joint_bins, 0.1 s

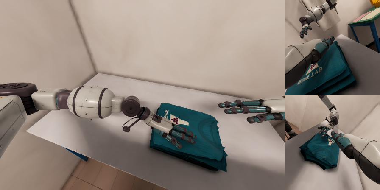R joints 80 94 -54 115 136 -65 -72, 514 -408 197, 3 19 -98, 15 97 19, 35, tips 74 128 91, 38 177 120, 6 189 125. L joints 102 46 -96 127 101 -28 -37, 453 -82 65, -7 -38 -92, 15 91 -39, 31, tips 75 -127 92, 38 -176 121, 7 -181 135. Torso joints 403. Base. Head 9 43. Camera 229 12 559, 72 11 -68, 15 -99 0

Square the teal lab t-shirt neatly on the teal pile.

128 128 128 128 128 128 128 74 128 128 128 128 128 128 128 128 128 135 131 130 126 137 121 124 71 127 128 129 128 128 128 128 127 127 127 128 128 128 128 128
